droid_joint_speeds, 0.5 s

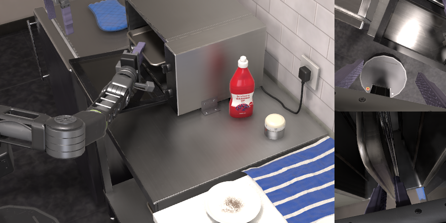R joints 63 68 60 109 101 21 -102, 675 -107 994, 77 63 -1, -2 0 -100, 16. L joints -59 26 -35 87 -4 81 27, 462 18 1123, 0 0 -100, 0 -100 0, 110. Torso joints 563. Camera -117 -1441 2030, 42 64 -65, 81 -59 -5

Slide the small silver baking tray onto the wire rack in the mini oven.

[0.00, 0.00, -0.01, -0.01, -0.02, 0.00, 0.02, 0.69, 0.00, 0.00, 0.00, 0.00, 0.00, 0.00, 0.00, 0.00, 0.000]
